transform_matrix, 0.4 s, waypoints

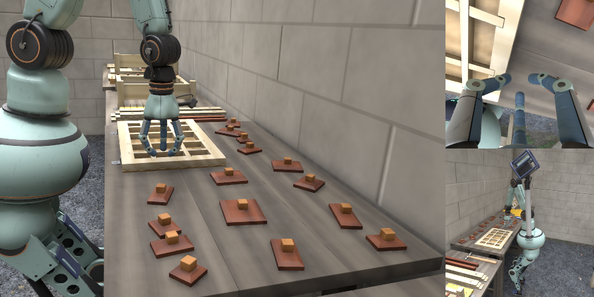R 257 -149 72, 1 2 -100, -21 -98 -2, 34, tips 0 -25 147, 22 13 146, -22 13 146. Base. Camera 129 -1072 388, 29 90 -32, 96 -29 4
matrix: 0.977 -0.214 0.012 0.257 -0.214 -0.977 0.022 -0.149 0.007 -0.024 -1.000 0.072; gripper: 0.034; thumb: 0.000 -0.025 0.147; index: 0.022 0.013 0.146; middle: -0.022 0.013 0.146
base: 0.000 0.000 0.000

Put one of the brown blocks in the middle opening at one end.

matrix: 0.934 -0.356 -0.003 0.234 -0.356 -0.934 -0.002 -0.279 -0.002 0.003 -1.000 0.069; gripper: 0.035
